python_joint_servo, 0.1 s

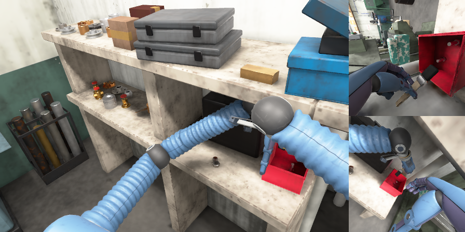R joints 128 34 -80 109 -94 98 -105, 632 -43 296, 0 0 -100, 100 0 0, 116, tips 15 -27 139, 23 111 142, 6 111 142, -11 111 137. L joints 91 23 -51 87 68 -73 -55, 922 19 198, 74 4 -67, 4 99 10, 15, tips 14 -27 144, 23 -58 142, 6 -56 142, -9 -36 57. Torso joints 228. Camera 98 -236 816, 54 63 -55, 71 -70 -10
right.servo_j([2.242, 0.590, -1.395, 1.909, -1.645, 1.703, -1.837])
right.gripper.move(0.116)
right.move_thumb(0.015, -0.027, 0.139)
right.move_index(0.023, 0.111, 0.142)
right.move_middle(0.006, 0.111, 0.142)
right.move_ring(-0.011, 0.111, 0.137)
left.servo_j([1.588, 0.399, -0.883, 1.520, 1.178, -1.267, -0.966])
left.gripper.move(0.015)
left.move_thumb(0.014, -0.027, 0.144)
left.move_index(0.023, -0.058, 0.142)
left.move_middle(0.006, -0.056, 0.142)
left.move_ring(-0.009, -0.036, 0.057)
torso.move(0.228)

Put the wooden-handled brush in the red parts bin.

left.servo_j([1.583, 0.399, -0.887, 1.520, 1.175, -1.272, -0.955])
left.gripper.move(0.001)
left.move_thumb(0.015, -0.047, 0.143)
left.move_index(0.022, -0.047, 0.138)
left.move_middle(0.006, -0.047, 0.138)
